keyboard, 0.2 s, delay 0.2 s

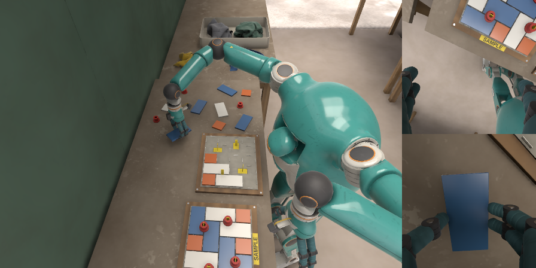R -154 921 912, 1 100 0, 61 -1 -79, 50, tips 0 -35 145, 12 32 146, -12 32 146. L 200 710 295, 0 100 0, -29 0 96, 126, tips 0 75 145, 12 -74 147, -12 -74 147. Base. Camera 995, -4 72 69, 100 5 0

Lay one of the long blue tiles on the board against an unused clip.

R> d28 s7 q8 x15
